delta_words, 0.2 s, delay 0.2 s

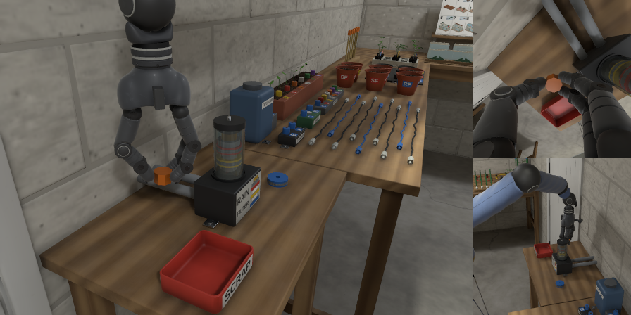R -126 278 542, -1 100 0, 94 1 34, 21, tips 0 -22 177, 15 21 178, -15 22 179. Camera 398, 1 42 91, 100 -2 0

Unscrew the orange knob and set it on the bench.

R left 4 down 81 near 2 cw 39 close 15t500510497i500494498m500490497
